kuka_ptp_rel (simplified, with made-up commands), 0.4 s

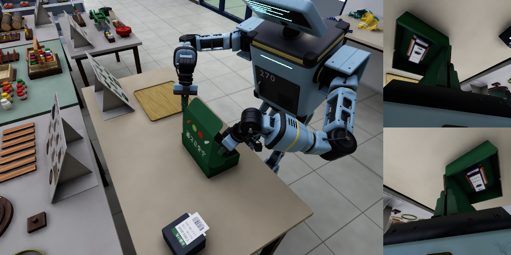R joints 100 51 -77 108 78 -72 -3, 537 -193 199, 30 28 -91, -85 52 -12, 2. L joints 91 32 -61 89 76 -83 -28, 587 125 201, 20 -36 -91, 97 23 12, 2. Torso joints 445. Base. Camera 1051 527 888, -45 -58 -68, -79 62 -1

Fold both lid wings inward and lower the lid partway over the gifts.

R: PTP_REL {A1 -2.28, A2 -1.86, A3 -1.92, A4 12.91, A5 -20.71, A6 -6.23, A7 43.81}
R: GRIP(0.2)
L: PTP_REL {A1 -5.66, A2 3.04, A3 -0.35, A4 17.80, A5 -18.38, A6 1.34, A7 40.64}
L: GRIP(0.0)
